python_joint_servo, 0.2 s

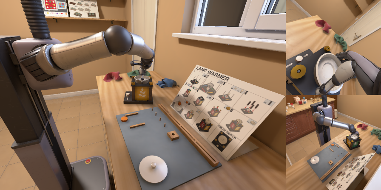R joints 112 25 58 85 -40 -40 -40, 521 44 153, -6 2 -100, 26 97 1, 81, tips 14 -18 99, 18 92 103, 3 87 106, -11 84 103. Torso joints 819. Base. Camera 232 -715 458, 33 82 -47, 93 -36 2
arm.servo_j([1.951, 0.435, 1.004, 1.489, -0.691, -0.694, -0.696])
arm.gripper.move(0.081)
arm.move_thumb(0.014, -0.018, 0.099)
arm.move_index(0.018, 0.092, 0.103)
arm.move_middle(0.003, 0.087, 0.106)
arm.move_ring(-0.011, 0.084, 0.103)
torso.move(0.819)
base.move(0.000, 0.000, 0.000)

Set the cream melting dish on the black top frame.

arm.servo_j([1.959, 0.436, 1.003, 1.493, -0.690, -0.699, -0.691])
arm.move_thumb(0.011, -0.020, 0.098)
arm.move_index(0.018, 0.094, 0.102)
arm.move_middle(0.003, 0.089, 0.106)
arm.move_ring(-0.011, 0.086, 0.103)
